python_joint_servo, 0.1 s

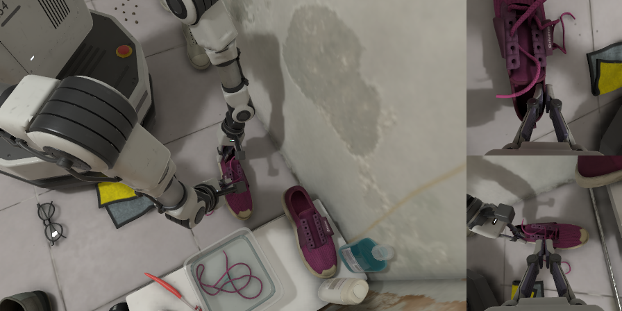R joints 108 -1 95 98 -38 52, 591 -110 162, 25 61 -76, 62 -70 -35, 3. L joints 96 -20 75 52 -30 -88, 538 6 63, -11 -35 -93, -85 -45 27, 3. Torso joints 30. Camera 648 -360 947, -8 40 -91, 95 32 5
right.servo_j([1.883, -0.018, 1.660, 1.714, -0.657, 0.908])
right.gripper.move(0.003)
left.servo_j([1.679, -0.349, 1.304, 0.905, -0.529, -1.531])
left.gripper.move(0.003)
torso.move(0.030)

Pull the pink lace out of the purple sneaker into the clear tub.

right.servo_j([1.897, -0.005, 1.697, 1.730, -0.659, 0.871])
right.gripper.move(0.005)
left.servo_j([1.680, -0.349, 1.307, 0.913, -0.526, -1.540])
left.gripper.move(0.000)
